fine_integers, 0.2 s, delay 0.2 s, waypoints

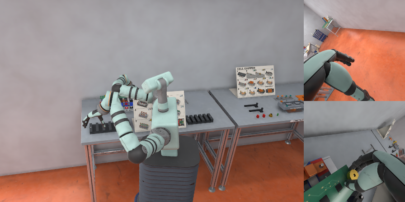R 287 -608 130, 0 0 -100, -87 -50 0, 22, tips 13 26 104, 20 60 105, 6 63 106. L 399 300 456, 0 0 -100, -100 0 0, 81, tips 13 10 103, 18 -89 104, 3 -90 105. Base. Camera 89 1380 1287, 2 -85 -52, -100 -4 4
28704,-60835,13020,27179,-15746,33,2225,1313,2631,10433,2000,5959,10499,564,6273,10580,39931,29998,45572,-22162,22194,2,8060,1269,1032,10331,1784,-8904,10426,342,-8953,10525,0,0,0

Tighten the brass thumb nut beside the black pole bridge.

28749,-60934,12977,25151,-18869,43,875,1408,3814,9933,1902,5054,10353,514,5373,10279,39910,30055,45569,-22219,22214,19,8060,1268,1032,10331,1784,-8904,10426,342,-8953,10525,3,10,2
